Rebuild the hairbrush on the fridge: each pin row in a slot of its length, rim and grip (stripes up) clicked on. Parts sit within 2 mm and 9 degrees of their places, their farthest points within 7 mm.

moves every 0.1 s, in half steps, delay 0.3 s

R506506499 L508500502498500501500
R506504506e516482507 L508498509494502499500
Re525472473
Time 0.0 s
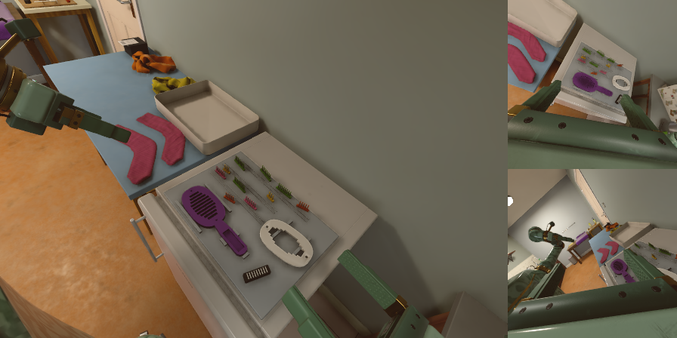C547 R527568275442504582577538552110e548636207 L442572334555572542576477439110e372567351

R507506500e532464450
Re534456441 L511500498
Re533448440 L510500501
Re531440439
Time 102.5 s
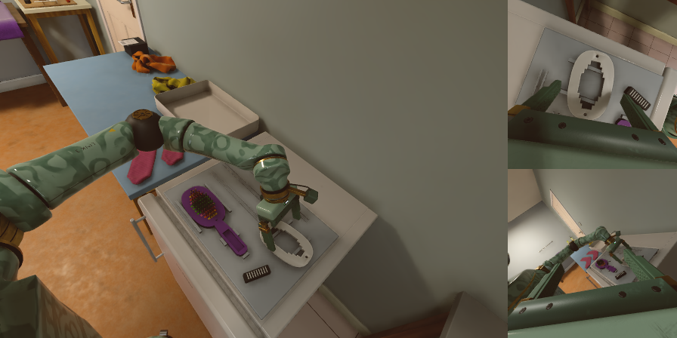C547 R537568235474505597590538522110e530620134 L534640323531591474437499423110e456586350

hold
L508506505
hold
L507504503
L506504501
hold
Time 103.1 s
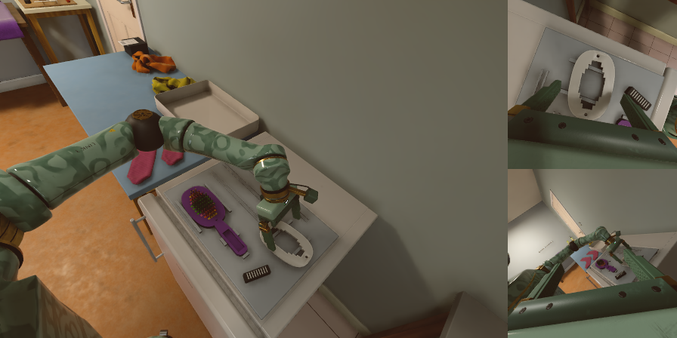C547 R537568235474505597590538522110e530620134 L534640323531591474437499422110e455586350

L509510499500500500500
L512520497
L515530493500500500500
L518536491
L519534493
L516530495
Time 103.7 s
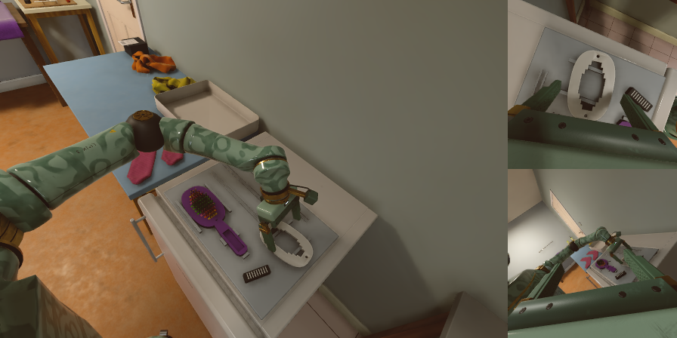C547 R537568235474505597590538522110e530620134 L535642323531591474437500423110e456587350

L512524497499500498500
L511516498
L509510499500500500500
hold
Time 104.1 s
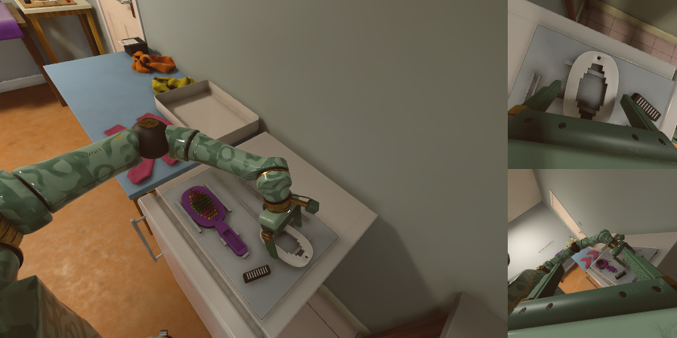C547 R537568235474505597590538522110e530620134 L537648321531591474437500422110e458590348

hold
L507504503500500500477
hold
hold
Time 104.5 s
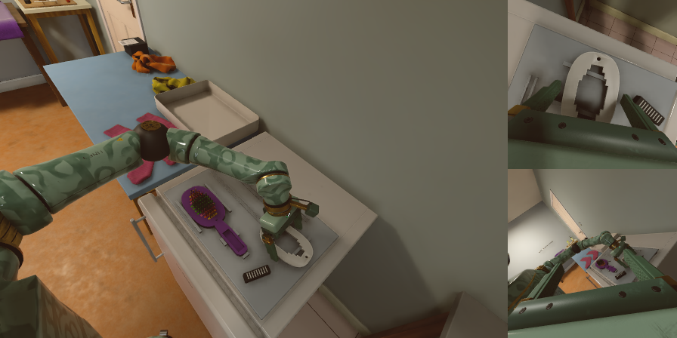C547 R537568235474505597590538522110e530620134 L538649320532591474437500423110e458591348

hold
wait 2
L507496503
L506486501
L506472501
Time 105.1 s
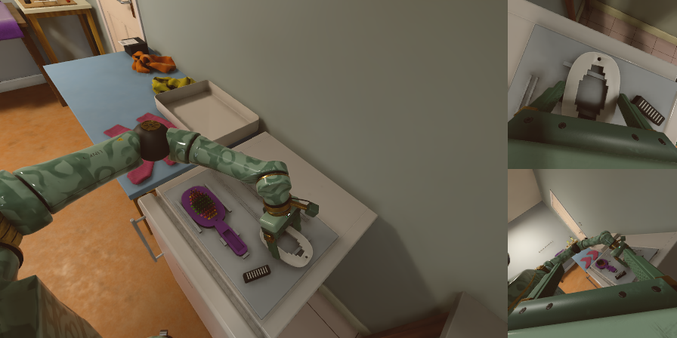C547 R537568235474505597590538522110e530620134 L538649320532591474437500422097e458591348

L500464504
L481468511
L455478523498504501500
L424490537498508501500
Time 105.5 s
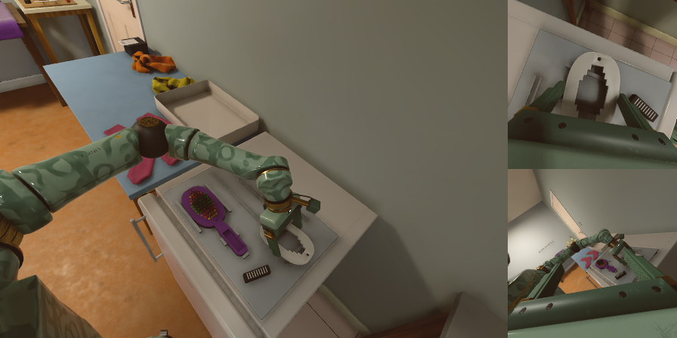C547 R537568235474505597590538522110e530620134 L537644320533591474437501422097e458589348

L399498545499508503500
L388502550499508503500
L383502550499510503500
L383504550498510501500
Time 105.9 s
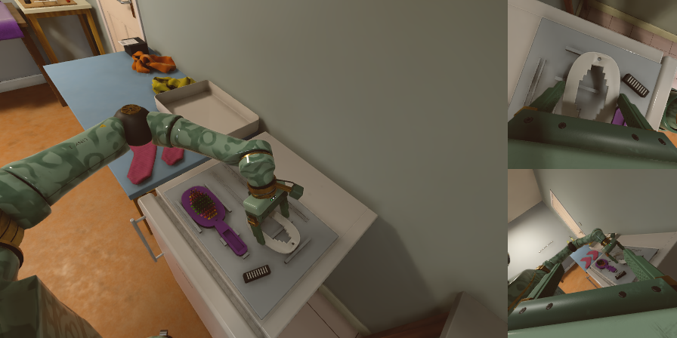C547 R538568235474505597590538522110e530620134 L524640326532591473434501424097e448586354

L385504549498510501500
L387504548499508503500
L395504543499508503500
L422506534
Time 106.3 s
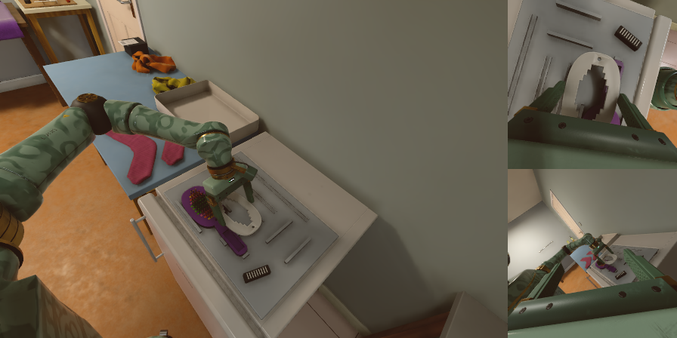C547 R537568235474505597590538522110e530620134 L498639337531591471430501429097e422585361

L453508522499504503500
L480512510
L497514502
hold
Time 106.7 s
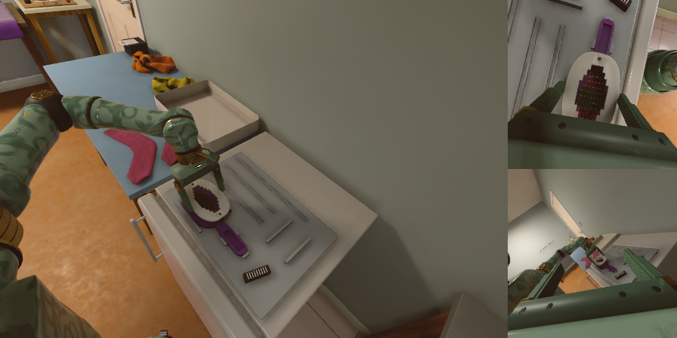C547 R537568235474505597590538522110e530620134 L478639345529591470427501432097e400584360

L504508500
hold
L504504500500502500500
hold
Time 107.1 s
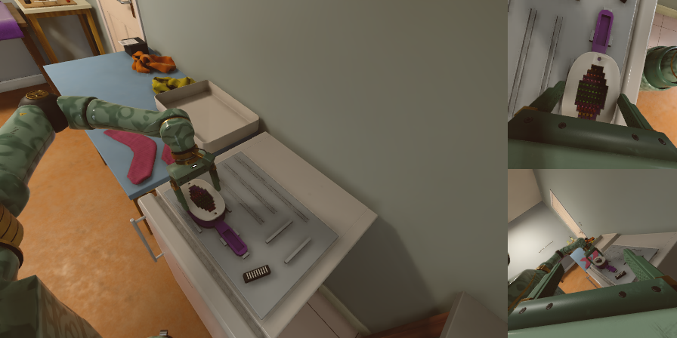C547 R537568235474505597590538522110e530620134 L476641346528591470426500432097e397584359

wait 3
L506504499
hold
L505504497
hold
hold
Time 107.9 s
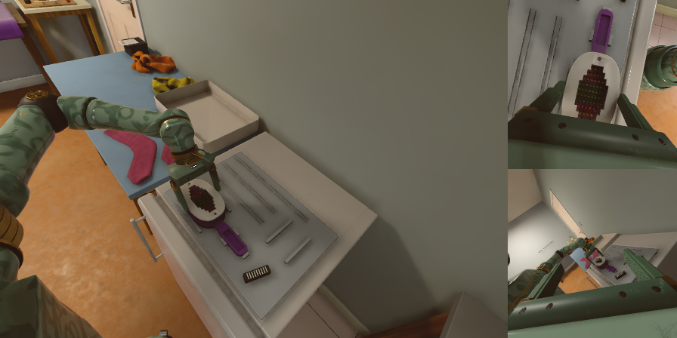C547 R537568235474505597590538522110e530620134 L476641346528591470426500433097e397584359

hold
L506504501
L504506502500498500500
L504508502
L506510501
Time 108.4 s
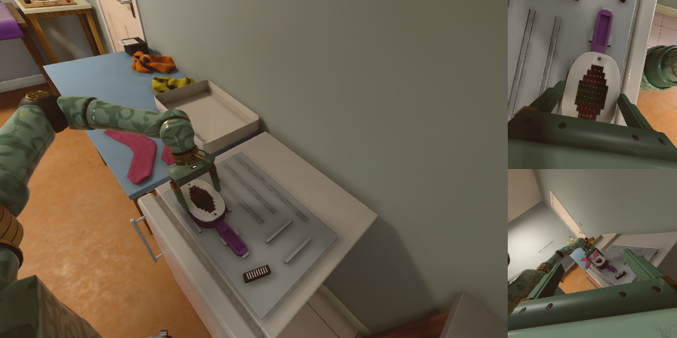C547 R537568235474505597590538522110e530620134 L476641346528591470426500433097e397584359

L504514500
L504516500
L504514500
L504514500
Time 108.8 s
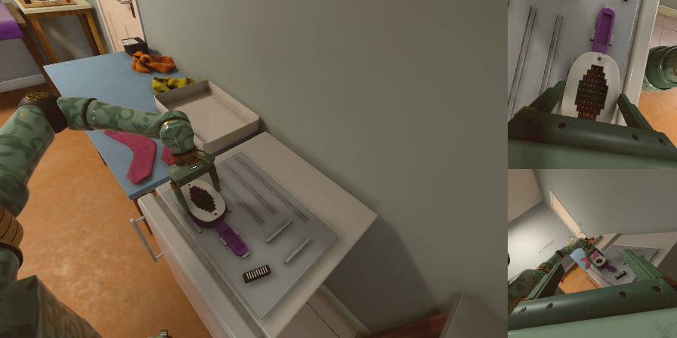C547 R537568235474505597590538522110e530620134 L476642346529591470427501432097e397584359

L504516500
L504516500
L504514500
L506514499
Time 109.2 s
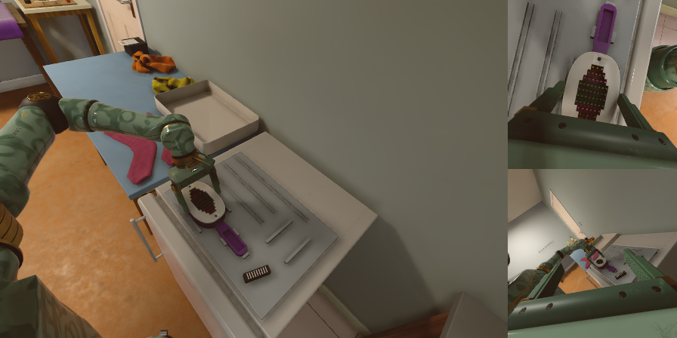C547 R537568235474505597590538522110e530620134 L476645346529591470427501432097e397585359

L505516497
L503516498
L504514500
L504512500
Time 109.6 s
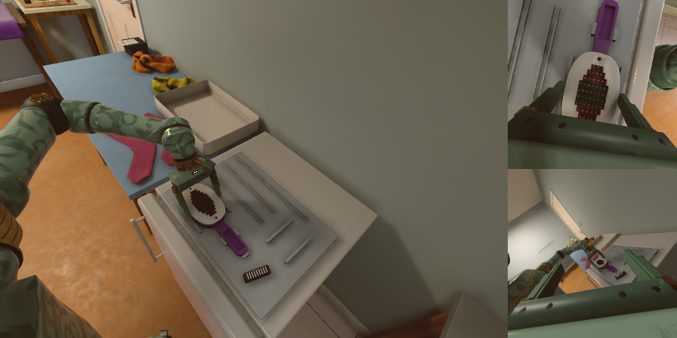C547 R537568235474505597590538522110e530620134 L476647346529591470426501432097e397585359

L504514500
hold
hold
L504508500
L504504500
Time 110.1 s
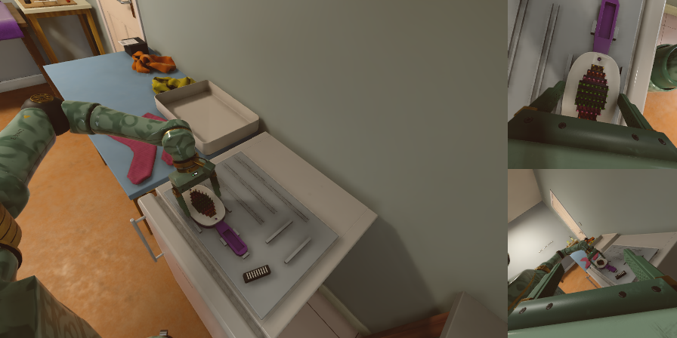C547 R537568235474505597590538522110e530620134 L476648346529591470427501432097e398586359

hold
L504504500498500501513
hold
hold
hold
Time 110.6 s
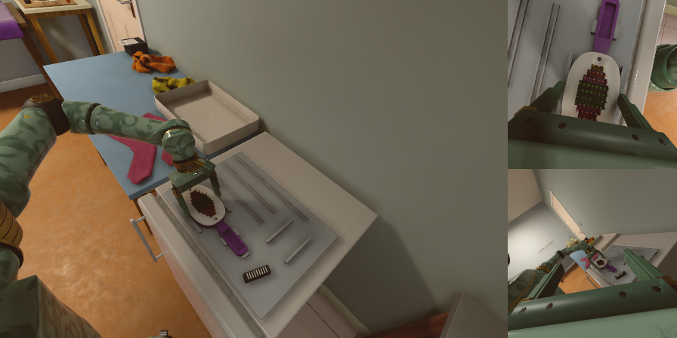C547 R537568235474505597590538522110e530620134 L476648346529591470427501432097e397586359

hold
L505496497501502502500
L507490496
L509490495
L509494495
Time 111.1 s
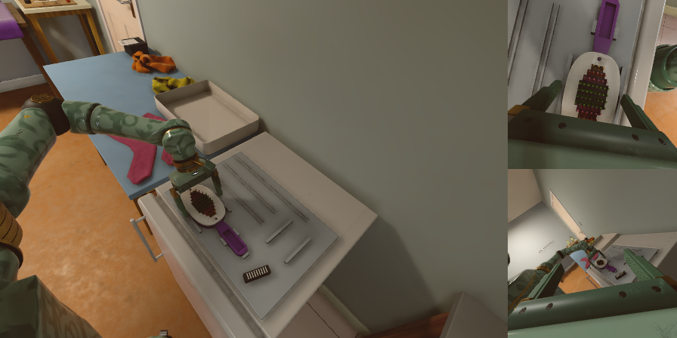C547 R537568235474505597590538522110e530620134 L476648346528591469427500432110e397586359

hold
hold
L504504500500500500463
hold
